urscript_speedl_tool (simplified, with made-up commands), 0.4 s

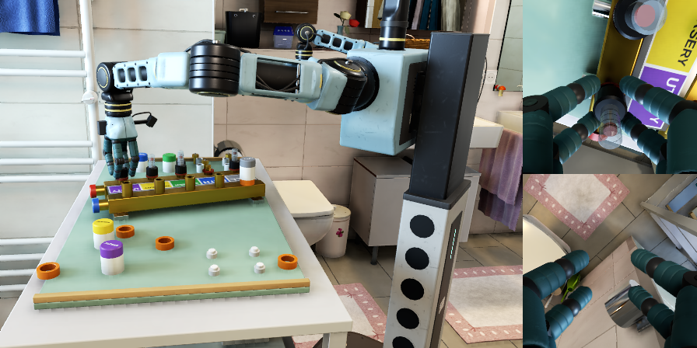R 152 244 1655, 0 100 0, -57 0 -82, 34, tips 18 -25 131, 19 25 131, -19 25 131, -19 -24 131. L -321 346 1053, 0 100 0, 58 0 -81, 15, tips 18 15 131, 19 -16 131, -19 -15 131, -19 15 131. Base. Camera 432, 1 31 95, 100 -4 0

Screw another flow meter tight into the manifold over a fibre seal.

right: speedl(in_tool([0.000, 0.000, 0.000, 0.00, 0.00, 0.00]), a=5)
right: rq_move(179)
right: set_thumb([0.000, 0.000, 0.000])
right: set_index([0.000, 0.000, 0.000])
right: set_middle([0.000, 0.000, 0.000])
right: set_ring([0.000, 0.000, 0.000])
left: speedl(in_tool([-0.001, 0.000, -0.001, 0.01, 0.00, 0.02]), a=5)
left: rq_move(245)
left: set_thumb([-0.001, -0.016, 0.000])
left: set_index([0.000, 0.015, 0.000])
left: set_middle([0.000, 0.016, 0.000])
left: set_ring([0.000, -0.013, 0.000])
set_base([0.000, 0.000, 0.000])
